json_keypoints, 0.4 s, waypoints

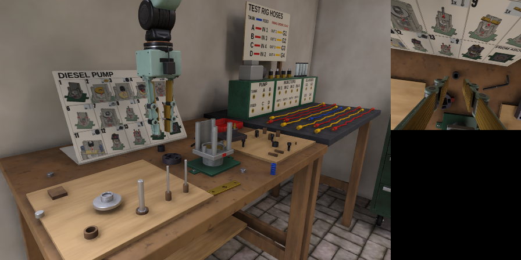R 800 -23 80, -3 0 -100, 2 -100 0, 39. Camera 141 435 283, 71 -65 -26, -68 -74 1
{"arm": {"points": [803.8, -22.5, 200.1, 799.5, 6.6, 80.1, 800.9, -52.2, 80.2]}}

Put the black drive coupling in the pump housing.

{"arm": {"points": [808.7, -21.9, 141.9, 807.9, 7.6, 22.0, 809.4, -51.2, 21.9]}}
